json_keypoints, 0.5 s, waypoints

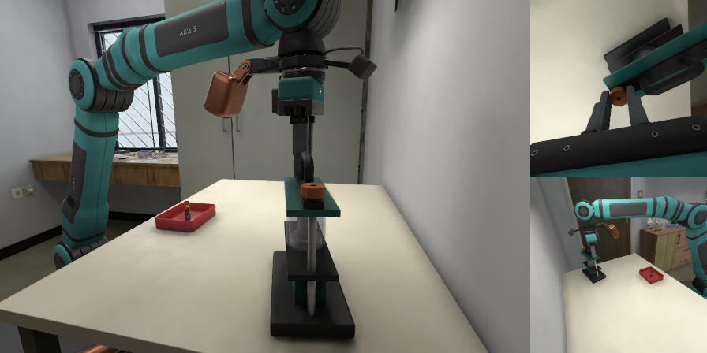R 861 -154 1017, 0 -1 -100, 3 -100 1, 24. Camera 961 -565 1090, -36 91 -22, 93 36 -2
{"arm": {"points": [860.9, -152.9, 1137.2, 860.6, -132.0, 1017.0, 862.1, -175.5, 1017.3]}}

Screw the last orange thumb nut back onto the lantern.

{"arm": {"points": [861.7, -152.9, 1136.8, 860.2, -124.3, 1016.6, 862.7, -182.8, 1016.9]}}
